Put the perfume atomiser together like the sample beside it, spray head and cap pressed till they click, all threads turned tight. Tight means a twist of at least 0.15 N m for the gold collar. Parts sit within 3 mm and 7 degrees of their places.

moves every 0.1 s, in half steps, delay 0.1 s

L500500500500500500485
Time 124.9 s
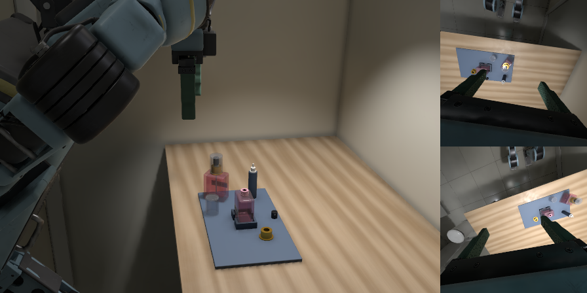C522 R490565439500600501494499600110e466538370 L488580520499600500494500600110e460543590

R502500484 L509512499500498500500
R503500462 L527530497502496499463
R502500460 L546552493502494499500
R501502480 L561572490500490500460
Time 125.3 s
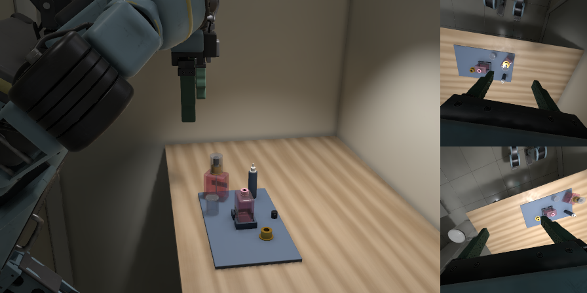C522 R490565434500600501494499600110e465540368 L492584520500600501492499600073e461545589

L569582492500484500472
L575586493500482500479e532534479
L574584492499482498500
R499498498 L573584490499482498500
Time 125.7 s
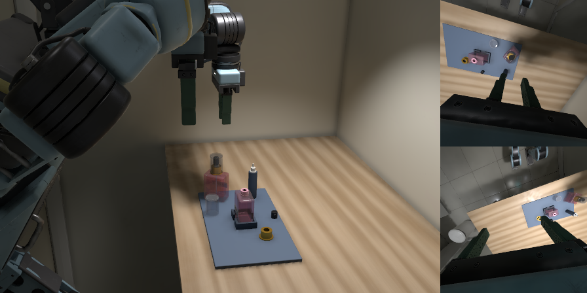C522 R490565433500600501494499600110e464541366 L507602518499600501481499598032e468552585

L568584490499484498500
R500500500 L561580490499486498500
L544566494500490500500e520530479
L525548498e511518488
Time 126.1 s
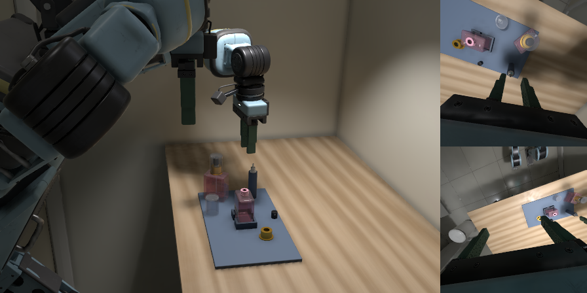C522 R490565432500600501494499600110e464541366 L520620517499600500470499595032e475562580

L512528499501498497500
hold
hold
hold
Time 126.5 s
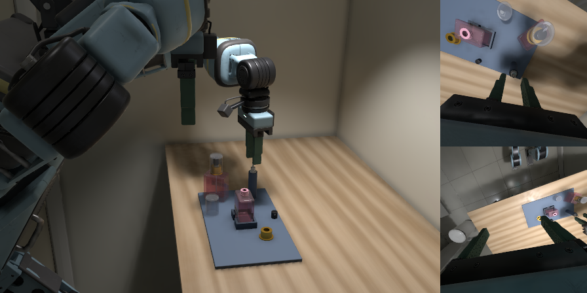C522 R490565432500600501494499600110e464541366 L522625516500600501469499595032e477564578

L500516500500500500493
L500530500500500500489
L498534501
L499526498
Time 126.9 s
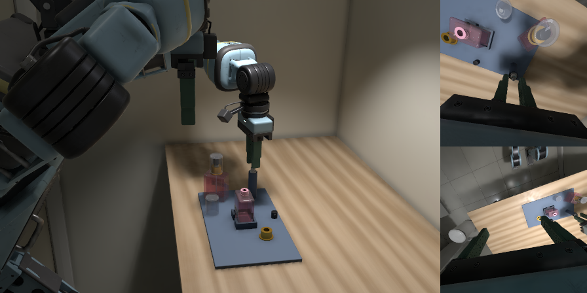C522 R490565432500600501494499600110e464541366 L522629516500600501469499595021e477566578

L499514498
L500504500
hold
L500500500498500501488
L500500500
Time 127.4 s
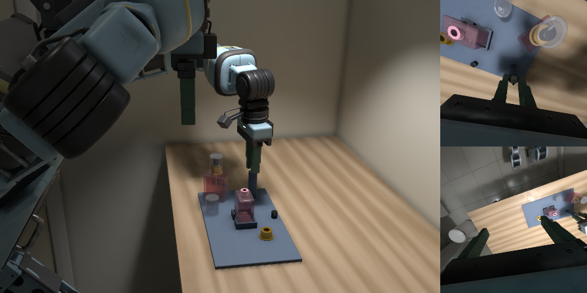C522 R490565432500600501494499600110e464541366 L522632516500600501469499595021e477568578

L500500500500500500500
hold
hold
L500500500500500500497
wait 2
L500480500
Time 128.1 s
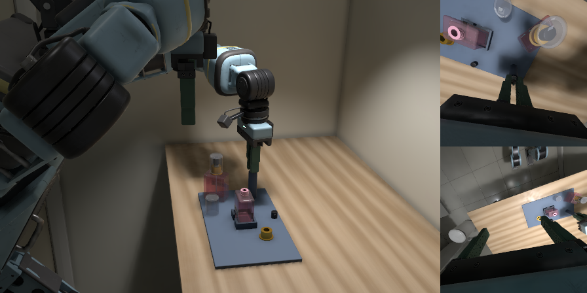C522 R490565432500600501494499600110e464541366 L522632516500600500469500595011e477568578

L500458500
L500442500e495468496
L499438498e494464494
L499432496
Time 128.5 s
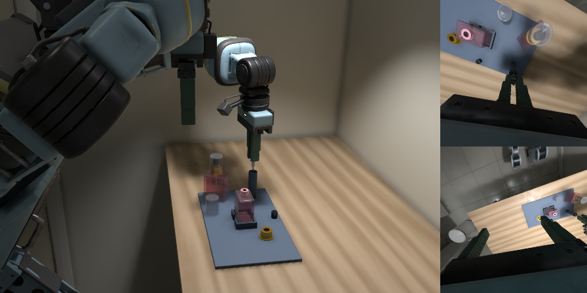C522 R490565432500600501494499600110e464541366 L522622516500600500469500595011e477564578

L497436488
L491450458
L483466427
L480476410e517476436
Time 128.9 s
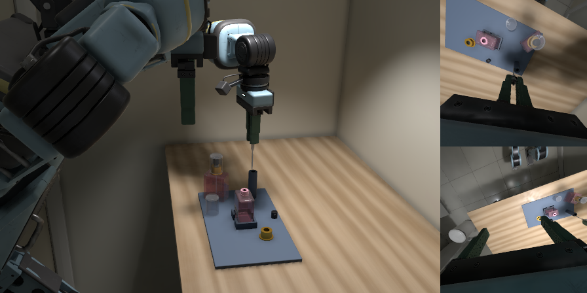C522 R490565433500600501494499600110e464541366 L521610510500600500469500595011e476558575

L479484408
L480494417
L484504429
L489512452
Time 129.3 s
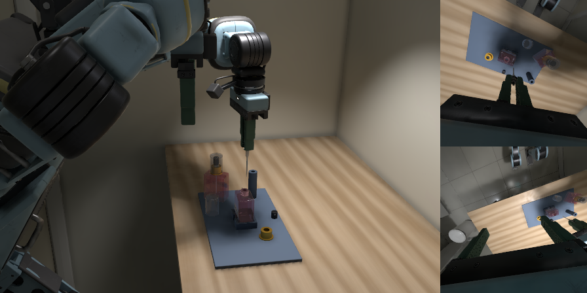C522 R490565432500600501494499600110e464540366 L517607491500600501469499595011e480554561

L495516474
L498510489
hold
L500500500
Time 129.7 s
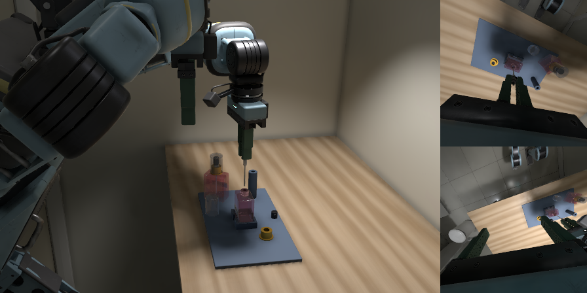C522 R490565432500600501494499600110e464541366 L516610486500600500469499595011e482556555

hold
L500502500
L500510500
L502522499
L502536499
L500548500e503516505
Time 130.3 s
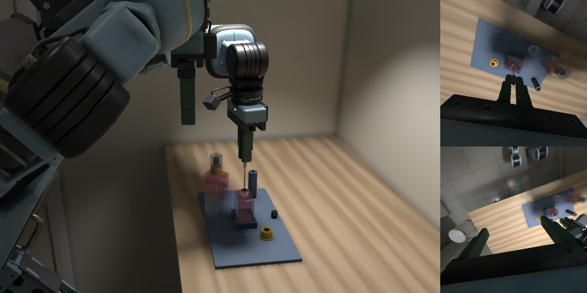C522 R490565432500600501494499600110e464541366 L516612486500600500469500595011e482557555

L501556502499500498500
L501556502
L500544500
L500532500
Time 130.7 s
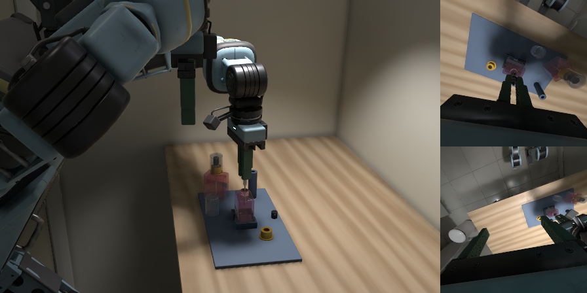C522 R490565432500600501494499600110e464541366 L516623486500600500469500595011e483562556

L500524500
L500522500
hold
L500504500
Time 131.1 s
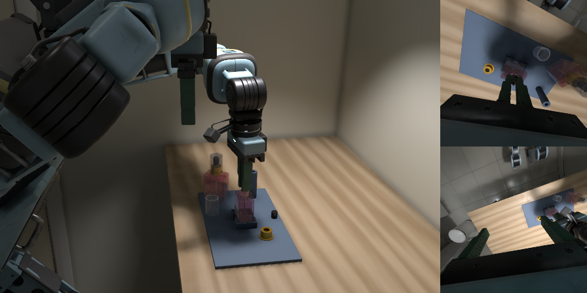C522 R490565432500600501494499600110e464541366 L516629486500600500469500595011e484565556

hold
hold
L500500500
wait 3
L500500500500500500514
hold
hold
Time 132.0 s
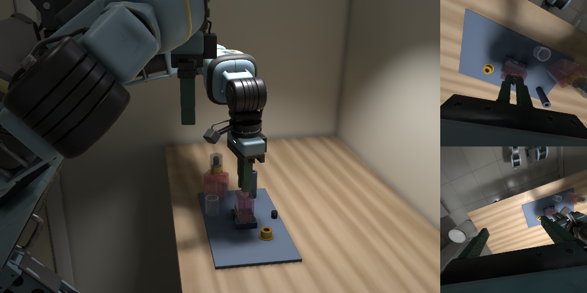C522 R490565432500600501494499600110e464541366 L516629486500600500469500595019e484565556

hold
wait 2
L502480499500496500500
L504460495500486500510
L518454473500458500500
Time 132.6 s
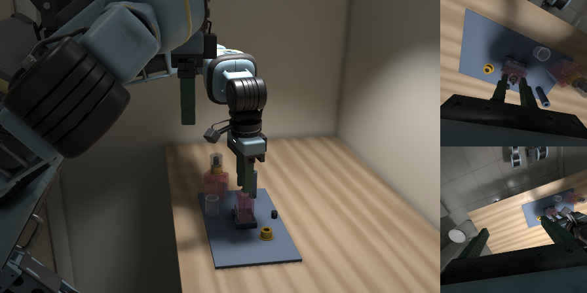C522 R490565432500600501494499600110e464541366 L516628486500600500468500595025e484564556

L533464452501430502508
L539490443500418500500e505492425
L538514446500414500505e501500430
L533542456500414500500
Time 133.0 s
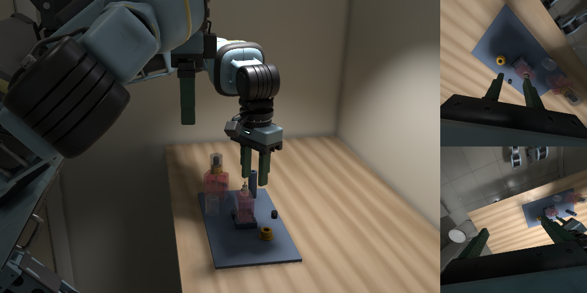C522 R490565432500600501494499600110e464540366 L522621478500600500431499572041e485561545

L524566467499420498500
L514580481499444498500
L507580493499472498500
L503562501
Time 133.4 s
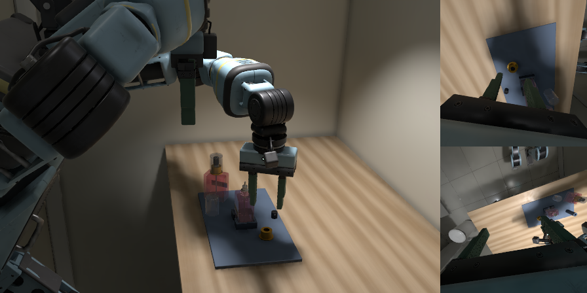C522 R490565432500600501494499600110e464541366 L527633470500600500403500525046e486568534

L500540500500498500500e501514497
L500518500
L500506500
hold
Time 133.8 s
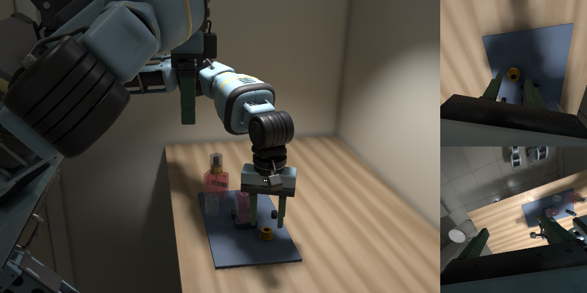C522 R490565432500600501494499600110e464540366 L527643470500600500402500520046e486572534

hold
L500514500500500500492
L500530500500500500488
L499532498
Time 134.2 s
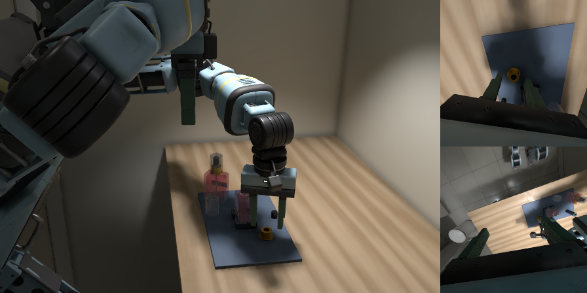C522 R490565432500600501494499600110e464540366 L527644470500600500402500520046e486573534

L500524500
L500514500
hold
hold
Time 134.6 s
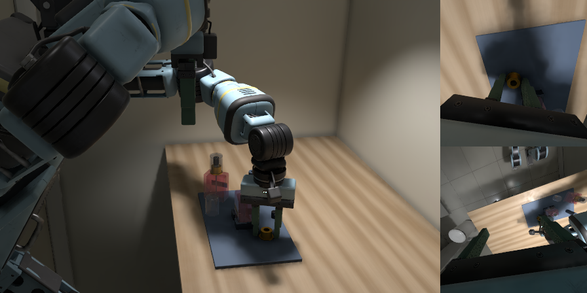C522 R490565432500600501494499600110e464540366 L527649470500600500402500520034e487576533

L500500500500500500484
hold
hold
hold
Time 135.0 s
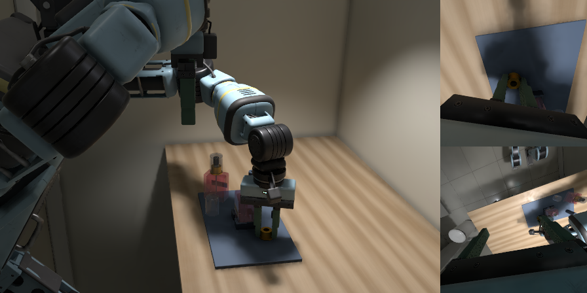C522 R490565432500600501494499600110e464540366 L527649470500600500402500520024e487576533

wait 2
L500476500500500500490
L501448502
L498418504
L491404511e492442520
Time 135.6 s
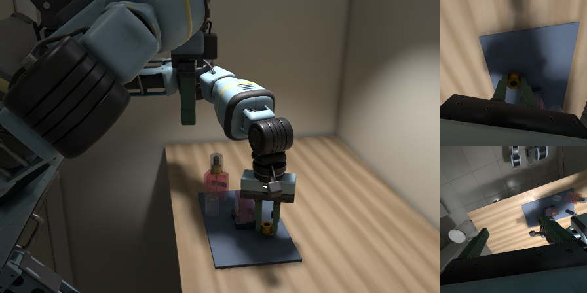C522 R490565432500600501494499600110e464540366 L527644470500600500402500520024e487573534

L477404530e490434543
L465416548e487438564
L456440561500500500500
L453470563
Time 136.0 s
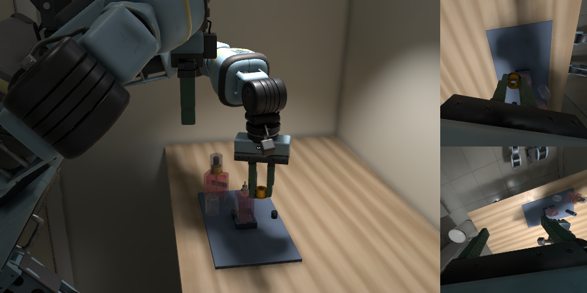C522 R490565432500600501494499600110e464540366 L523624476500600500402500520024e485560542

L468502546
L484528523
L496538508
L498534501
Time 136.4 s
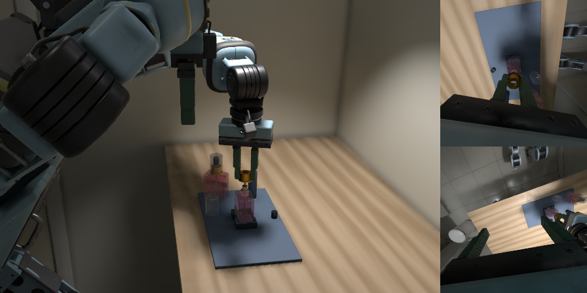C522 R490565433500600501494499600110e464540366 L516623486500600500402500520024e483558555

L500518500
L500506500
hold
hold
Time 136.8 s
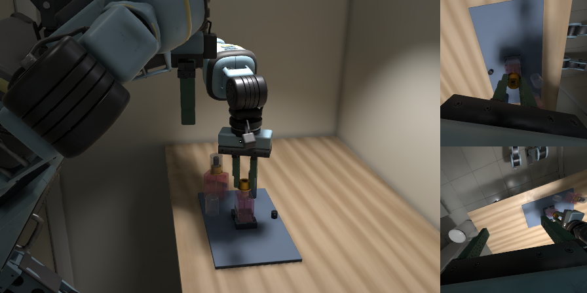C522 R490565432500600501494499600110e464540366 L516628486500600500402500520024e483560555

hold
L500502500
L500504500
L500508500
L500510500
L500512500
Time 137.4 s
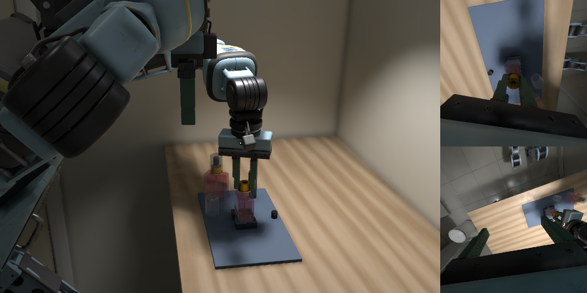C522 R490565432500600501494499600110e464540366 L516629486500600500402500520024e483561555

L501508502
L500504500
hold
hold
L500502500500546500500e500500500
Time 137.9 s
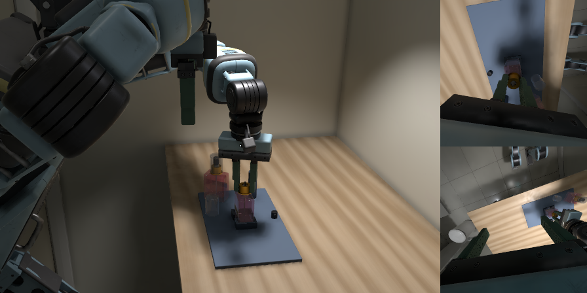C522 R490565432500600501494499600110e464540366 L516630486500600500402500520024e484562555

L500504500500594500500
L500504500500614500500
L500504500500614500500e503518505
L500504500500612500500
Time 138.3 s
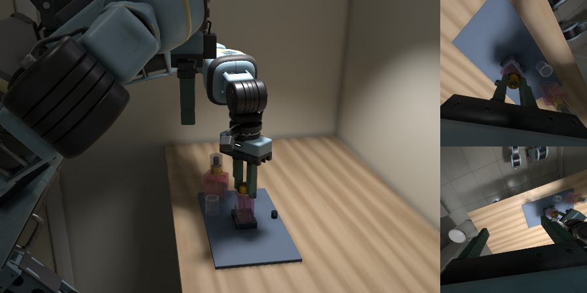C522 R490565432500600501494499600110e464540366 L516630486500600500434500575024e484564555

L500504500502612499500e502514503
L500504500502616499500
L501504502500614500500e503512501
L501504502501614502500
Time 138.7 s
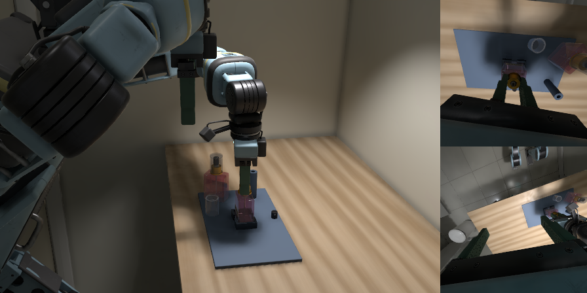C522 R490565432500600501494499600110e464540366 L516630486500600500511500599024e485567556

L500504500503612501500
L500504500502612499500e503510501
L500504500500614500500
L500504500501614502500e502510499
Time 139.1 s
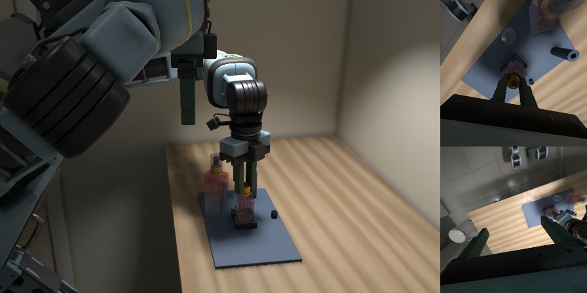C522 R490565432500600501494499600110e464540366 L516630486500600500581500559024e485569557

L500504500503616501500
L500504500502614499500e502506496
L500504500500612500500
L500504500500614500500
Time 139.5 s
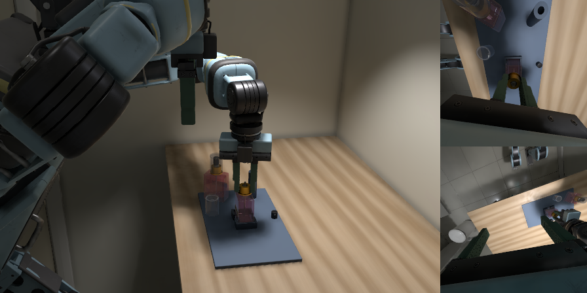C522 R490565432500600501494499600110e464540366 L516630486500600500598500480024e485571557

L500504500502614499500e502506496
L500504500502614499500
L500504500500606500500
L500504500500568500500
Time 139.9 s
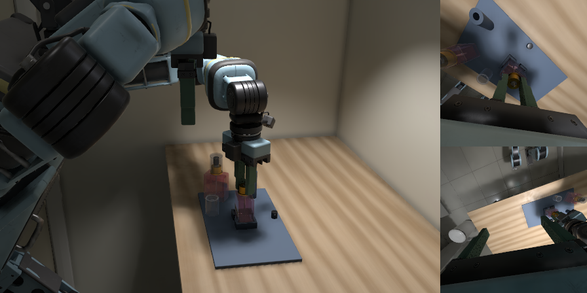C522 R490565432500600501494499600110e464541366 L516630486500600500551500414024e485572557

hold
hold
hold
L500500500
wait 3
L500502500500500500511
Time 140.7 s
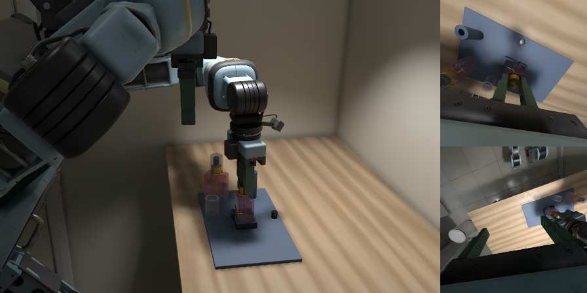C522 R490565432500600501494499600110e464541366 L516630486500600500533500406024e485574557

L500502500501492502500
L500502500501452502500
L500498500500408500500e498494504
L500498500499384498500
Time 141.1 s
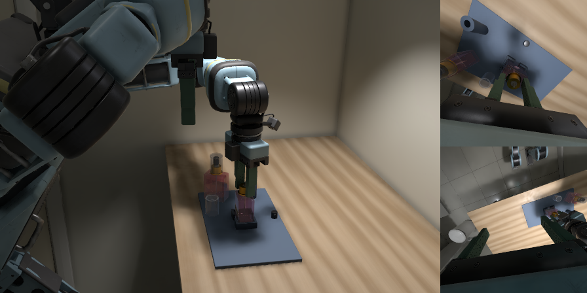C522 R490565432500600501494499600110e464541366 L516631486499600501555501417035e486574556

L500498500499382498500e498490504
L500500500500382500500
L500500500500380500500e498490501
L500502500500380500500
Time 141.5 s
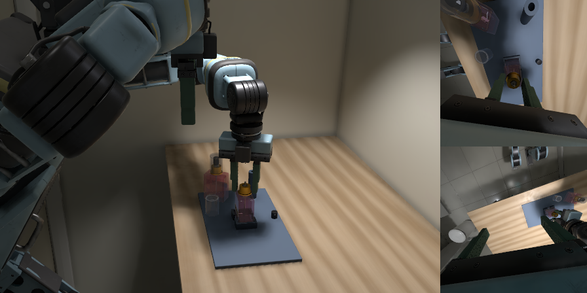C522 R490565432500600501494499600110e464540366 L516630486500600500599500490035e485572557

L500500500500382500500e499488498
L500498500500380500500
L500500500500380500500
L500502500500380500500e500490500
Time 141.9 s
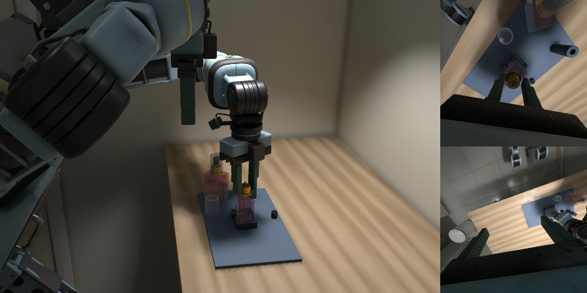C522 R490565432500600501494499600110e464541366 L516630486500600501571500571035e485570556

L500500500499380498500
L500498500499380498500e497484499
L500500500498382501500
L500500500498382501500e498484497
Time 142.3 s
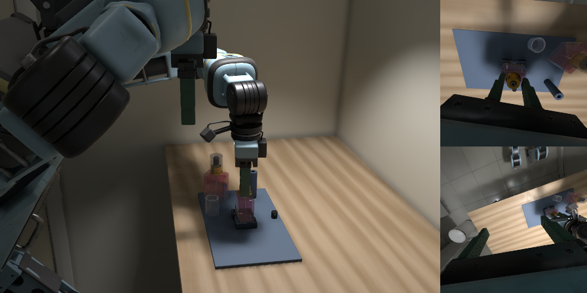C522 R490565432500600501494499600110e464540366 L516630486500600500490500600035e485568556

L500502500500380500500
L500500500500380500500
L500500500500386500500
L500500500500410500500e498488497
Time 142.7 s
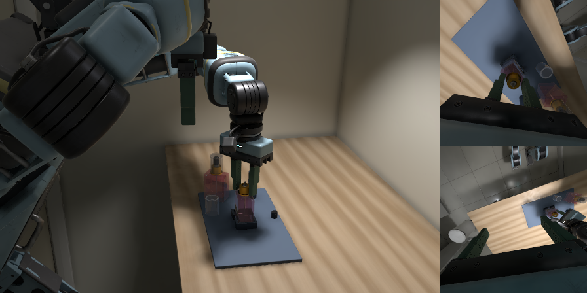C522 R490565432500600501494499600110e464541366 L516631486499600500416499555035e484565556

L500500500500442500483
L500498500499470498500
L500500500
hold
